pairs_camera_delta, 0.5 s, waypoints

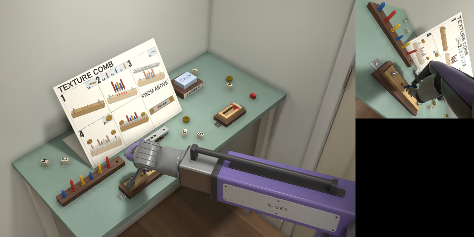R -107 153 1255, 28 49 82, -70 -48 53, 0, tips 15 41 123, 16 60 122, 6 33 75, -8 29 67, -17 30 60. Base. Camera 1030, 0 -74 -68

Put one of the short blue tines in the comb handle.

position x=+0 y=+5 z=+4 grip=+1 thumb thumb_x=+1 thumb_y=+8 thumb_z=-3 index index_x=+1 index_y=-5 index_z=-1 middle middle_x=+0 middle_y=-1 middle_z=-1 ring ring_x=+0 ring_y=+0 ring_z=-1 little little_x=+1 little_y=+0 little_z=+1 | base forward=+0 left=+0 turn_left=+0.0
